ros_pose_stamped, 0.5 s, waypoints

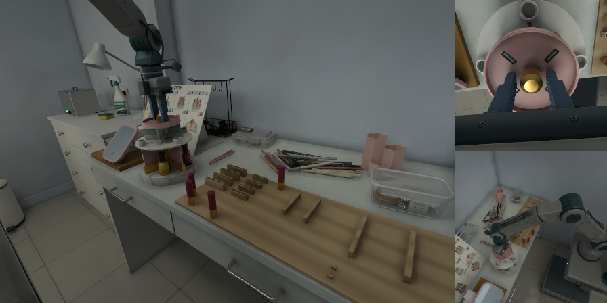R 588 235 200, 1 0 -100, -6 -100 0, 38. Base. Camera 177 -368 349, 72 59 -37, 61 -79 -7
pose: {position: {x: 0.5881, y: 0.2354, z: 0.1998}, orientation: {x: 1.000, y: -0.030, z: 0.005, w: 0.000}}
gripper: {position: 0.0378}
base: {forward: 0.0000, left: 0.0000, turn_left: 0.000}

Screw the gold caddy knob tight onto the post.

pose: {position: {x: 0.5883, y: 0.2360, z: 0.2003}, orientation: {x: 1.000, y: -0.020, z: 0.005, w: 0.002}}
gripper: {position: 0.0000}
